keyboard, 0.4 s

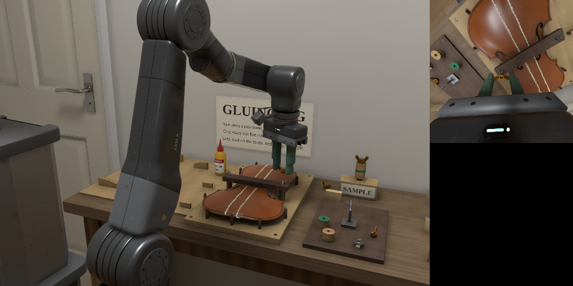R 172 397 994, 0 100 0, -61 0 79, 34. Base. Camera 507, 0 31 95, 100 1 0

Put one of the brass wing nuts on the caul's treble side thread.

> d3 f19 w2 x8
